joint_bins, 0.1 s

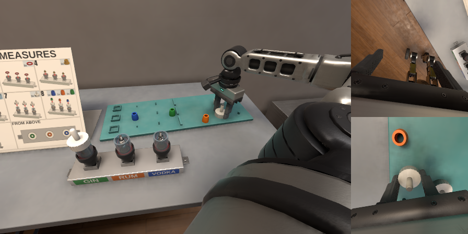R joints 96 104 -102 106 87 -84 -71, 284 -527 908, 0 0 -100, 96 -29 0, 44. L joints 140 40 -122 83 -54 98 -145, 452 251 1178, 0 0 -100, 0 -100 0, 110. Torso joints 402. Base. Head -47 41. Camera 97 -62 1284, 51 -56 -65, -74 -68 0

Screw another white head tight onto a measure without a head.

129 128 132 129 129 124 125 90 128 128 128 128 128 128 128 255 128 128 128 128 128 128
